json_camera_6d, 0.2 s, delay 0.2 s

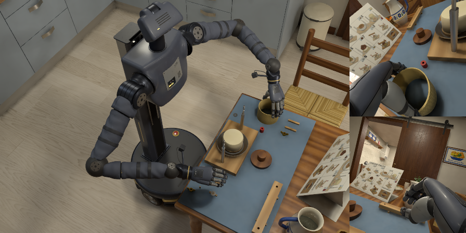R 204 252 1489, 80 25 54, 58 -11 -81, 13, tips 15 33 124, 22 61 125, 4 61 125, -12 62 122, -28 64 109. L 493 -49 1806, -4 63 78, -25 -76 60, 96, tips 15 18 121, 22 -110 122, 4 -110 124, -13 -111 119, -28 -103 103. Base. Camera 2295, -8 -60 -79
{"right": {"position": [0.204, 0.252, 1.489], "rotation": [0.146, -0.961, 0.234, 0.581, -0.108, -0.807], "gripper": 0.013, "thumb": [0.015, 0.033, 0.124], "index": [0.022, 0.061, 0.125], "middle": [0.004, 0.061, 0.125], "ring": [-0.012, 0.062, 0.122], "little": [-0.028, 0.064, 0.109]}, "left": {"position": [0.493, -0.049, 1.806], "rotation": [-0.968, 0.172, -0.184, -0.249, -0.760, 0.600], "gripper": 0.096, "thumb": [0.015, 0.018, 0.121], "index": [0.022, -0.110, 0.122], "middle": [0.004, -0.110, 0.124], "ring": [-0.013, -0.111, 0.119], "little": [-0.028, -0.103, 0.103]}, "base": [0.000, 0.000, 0.000]}

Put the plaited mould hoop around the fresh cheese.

{"right": {"position": [0.204, 0.252, 1.489], "rotation": [0.146, -0.961, 0.233, 0.581, -0.107, -0.807], "gripper": 0.013, "thumb": [0.015, 0.033, 0.124], "index": [0.021, 0.061, 0.125], "middle": [0.004, 0.061, 0.125], "ring": [-0.012, 0.062, 0.122], "little": [-0.028, 0.064, 0.109]}, "left": {"position": [0.493, -0.049, 1.806], "rotation": [-0.968, 0.172, -0.184, -0.249, -0.761, 0.599], "gripper": 0.094, "thumb": [0.016, -0.016, 0.127], "index": [0.021, -0.094, 0.126], "middle": [0.004, -0.100, 0.125], "ring": [-0.012, -0.100, 0.123], "little": [-0.027, -0.102, 0.103]}, "base": [0.000, 0.000, 0.000]}
